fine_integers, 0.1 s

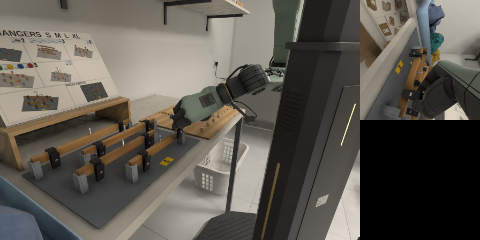R 125 313 99, 73 25 -64, -30 95 4, 6, tips 20 38 148, 21 72 150, 8 54 76, -13 52 67. Base. Camera -430 551 346, 86 -37 -36, -39 -92 2
12467,31254,9893,-3212,22504,1996,560,1991,3805,14834,2131,7151,14996,827,5400,7566,-1342,5217,6690,0,0,0

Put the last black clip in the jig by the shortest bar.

12596,31442,9599,-3219,22420,1970,0,2197,5107,14450,2296,5995,14649,821,5314,7620,-1341,5225,6692,0,-1,-1
